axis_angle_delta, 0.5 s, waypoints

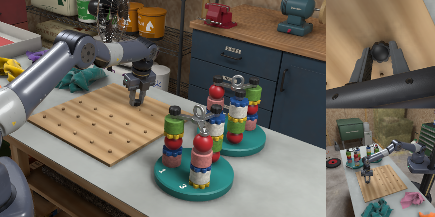R 648 367 29, -3 21 -98, 99 10 0, 29. Base. Camera 49 -909 719, 43 78 -45, 88 -47 4

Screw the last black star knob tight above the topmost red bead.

position: -0.3 -2.5 6.6; rotation: -0.02 -0.06 1.00 2.8; gripper: 0.0
base: 0.0 0.0 0.0
